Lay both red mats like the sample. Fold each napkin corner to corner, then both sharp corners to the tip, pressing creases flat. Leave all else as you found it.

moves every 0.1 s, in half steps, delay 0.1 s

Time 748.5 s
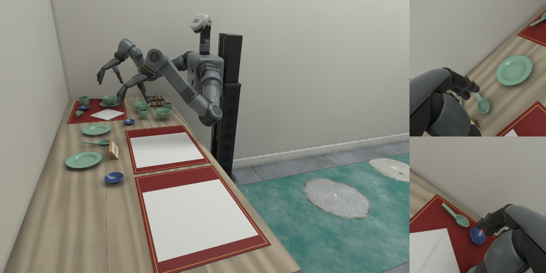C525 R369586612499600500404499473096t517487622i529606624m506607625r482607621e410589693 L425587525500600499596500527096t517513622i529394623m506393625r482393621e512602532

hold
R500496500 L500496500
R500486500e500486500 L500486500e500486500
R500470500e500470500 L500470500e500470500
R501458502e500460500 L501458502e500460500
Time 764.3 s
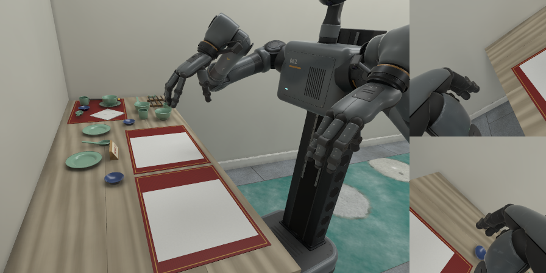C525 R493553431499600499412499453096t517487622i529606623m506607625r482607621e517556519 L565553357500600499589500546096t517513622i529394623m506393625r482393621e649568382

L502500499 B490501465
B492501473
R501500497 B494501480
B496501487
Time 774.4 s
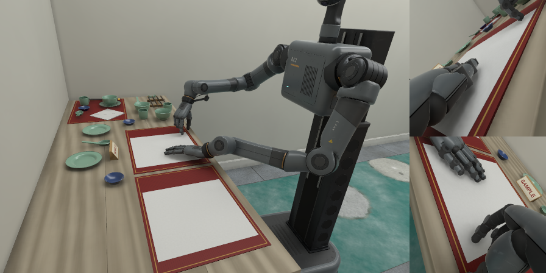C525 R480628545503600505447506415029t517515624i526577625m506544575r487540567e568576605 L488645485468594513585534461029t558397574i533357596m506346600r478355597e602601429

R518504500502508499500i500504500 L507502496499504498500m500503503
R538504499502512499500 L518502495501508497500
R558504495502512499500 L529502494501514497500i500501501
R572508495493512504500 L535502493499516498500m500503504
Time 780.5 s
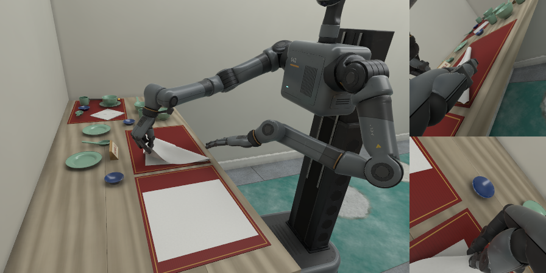C525 R451618470520597517426526437000t515542624i524551625m506545563r486543556e528561535 L533626473478597509588524460027t558397574i533359599m506347602r478356597e636594405

hold
Rt503509497i499491496m500500501r500500501
Rt502499499i500500499m500499505r500499505
Rt502489500i501512501m500500506r500498509
Rt502486500i501514500m500498508 L500500500
Rt502487500i501513500m500500507r500499506
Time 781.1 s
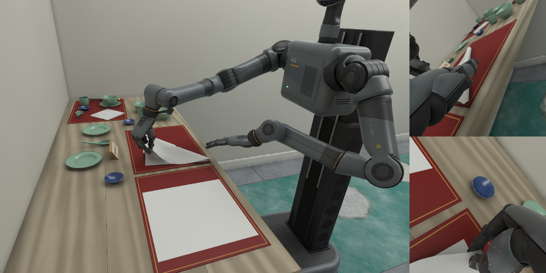C525 R451618470520597517426526437000t515539623i524554625m506544567r487541561e528561535 L533626473478597509588524460027t558397574i533359599m506347602r478356597e636594405

Rt500493500i500505499
Rt500498500i500501500m500501503
Rt500499500
R498490496t500495500i501505500
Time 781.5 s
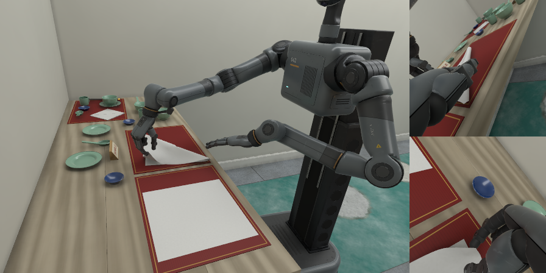C525 R451618470520597517426526437010t517528623i525565625m506544575r487540567e528561535 L533626473478597509588524460027t558397574i533359599m506347602r478356597e636594405

R495474494t500499500i500502500
R491462513498494501500t500495500i501506500 L491502505
R489460548495484503500t500491500i501509500 L477502512501500502500
R488470582493478504500t500490500i501509500 L454506524502502504500
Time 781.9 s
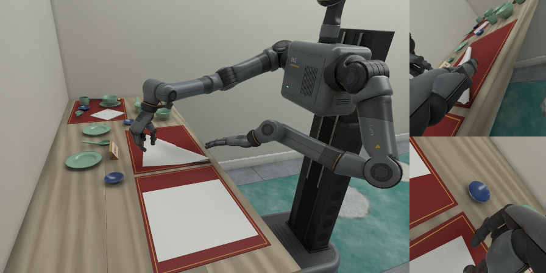C525 R449612472518597517428525435016t517524623i526569625m506544575r487540567e527559535 L532627473478597510588524460027t558397574i533359599m506347602r478356597e636594406

R490482604491474505500 L428508535503504505500
R491494610491472505500 L411510541504506507500
R489500611491470505500 L406510544505506509500
R489504611491470505500e511500575 L406510544505506509500
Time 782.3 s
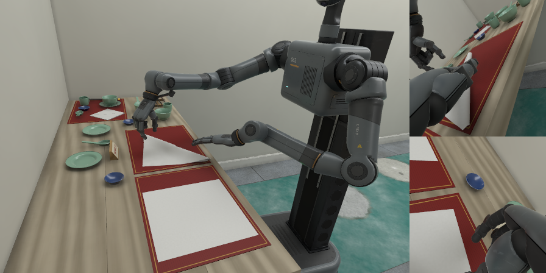C525 R446609494511598514442518420029t517515623i526577625m506544575r487540567e527563555 L515629481475596512586528457027t558397574i533359599m506347602r478356597e622598411

R488508609491472505500e510494564 L406510544505506509500
R487514607492472506500 L404510545505506509500
R486520606494472505500 L403512543505506509500
R488518587495476503500 L405512542505506509500
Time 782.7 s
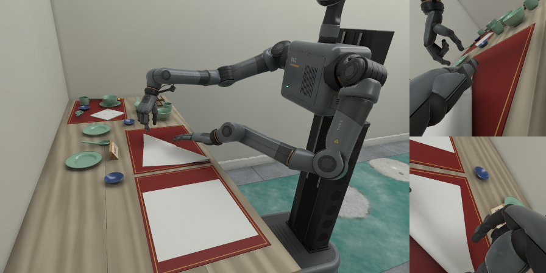C525 R443611517504600509460510409029t517515623i526577625m506544575r487540567e530563569 L494631490470594516582534454027t558397574i533359599m506347602r478356597e604598419

R491514558495484503500 L406510544505506509500
R496506531496492502500 L407512543505504509500
R499502512 L409516542507504510500
L430534531
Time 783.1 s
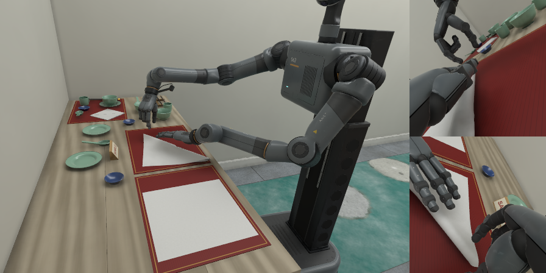C525 R441613528502600506470506405029t517515623i526577625m506544575r487540567e530562573 L473634499466592520578540452027t558397574i533359599m506347602r478356597e586594430

L463556515503502505500
L488560504
L497546499
L500514500
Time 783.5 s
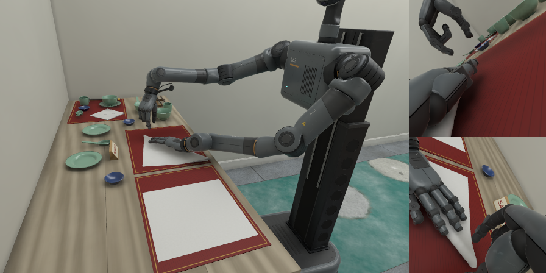C525 R441613528502600506470506405029t517515623i526577625m506544575r487540567e530562572 L466644502463590523576543452027t558397574i533359599m506347602r478356597e578590440

L500482500
L509456491
L526438480
L553448462
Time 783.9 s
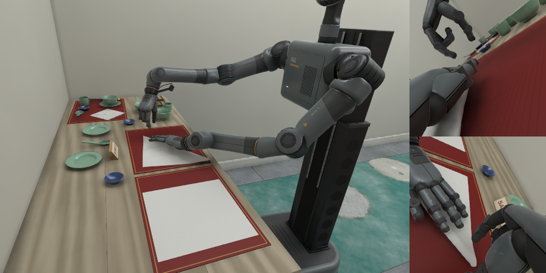C525 R441614528502600506470506405029t517515623i526577625m506544575r487540567e530562572 L467639501463590523576543452027t558397574i533359599m506347602r478356597e579590439

L576476446
L589496437
L593502435
L591504436
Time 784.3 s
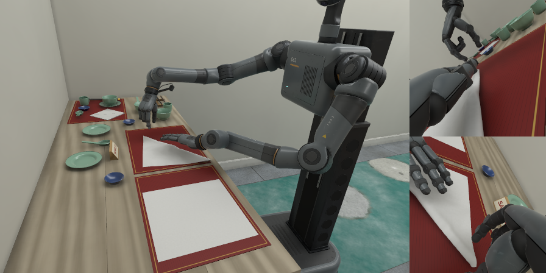C525 R441613528502600506470506405029t517515623i526577625m506544575r487540567e530562572 L483634490462590523576544452027t558397574i533359599m506347602r478356597e593596424

L591506436
L571526450
L543554469i500499498
L518562486
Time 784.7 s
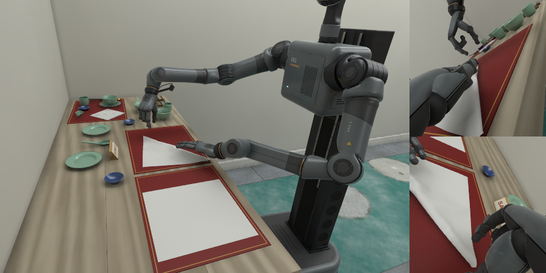C525 R441613528502600506470506405029t517515623i526577625m506544575r487540567e530562572 L500638478462590523576544452027t558397574i533359598m506347602r478356597e612597411

L505548497i500498497
L500520500i500497497
L502490499
L498466505499496498500i500497496
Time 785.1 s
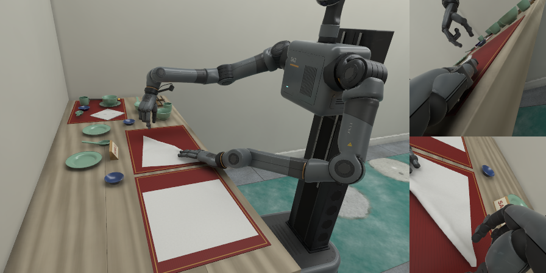C525 R441614528502600506470506405029t517515623i526577625m506544575r487540567e530562572 L502645478463590523576544452028t558397574i533358598m506347602r478356597e614598413

L493450517498488496500i500498497e502510521
L490454530497478495500i500500499e506526555
L488472538496470493500i500501501
R501500502 L485484541496468493500i500501501e504530597
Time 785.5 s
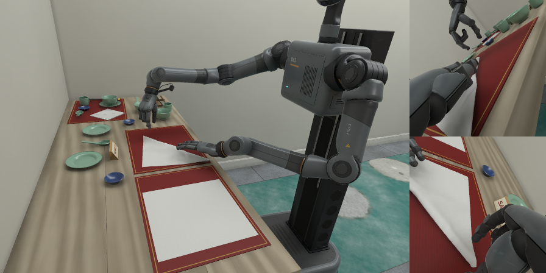C525 R441614528502600506470506405029t517515623i526577625m506544575r487540567e530562572 L500636482463591517582541460028t558397574i533357596m506347602r478356597e615600418

L485492541495468491500e492518585
L486494539496470493500e482508565
L488494533497474495500e477502543
L493496522498484496500e482500522
